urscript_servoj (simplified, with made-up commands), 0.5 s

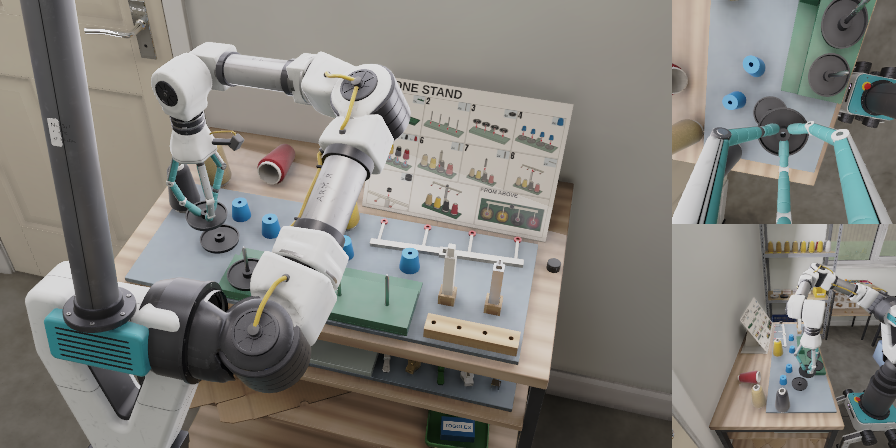R joints 125 13 -106 90 -68 79 92, 516 89 120, 1 1 -100, -94 34 -1, 15, tips 0 -14 199, 11 7 200, -13 7 199. Torso joints 196. Base. Camera -488 -485 1103, 70 22 -68, 26 -96 -4
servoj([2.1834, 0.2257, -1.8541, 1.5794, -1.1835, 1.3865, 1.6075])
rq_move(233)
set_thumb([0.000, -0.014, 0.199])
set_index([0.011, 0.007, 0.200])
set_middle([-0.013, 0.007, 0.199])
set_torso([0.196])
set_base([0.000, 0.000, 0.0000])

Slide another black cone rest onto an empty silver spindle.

servoj([2.2857, 0.5864, -1.8575, 1.8753, -1.1759, 1.4595, 1.5496])
rq_move(254)
set_thumb([0.000, -0.005, 0.196])
set_index([-0.002, -0.002, 0.195])
set_middle([-0.002, 0.001, 0.195])
set_base([0.000, 0.000, 0.0002])
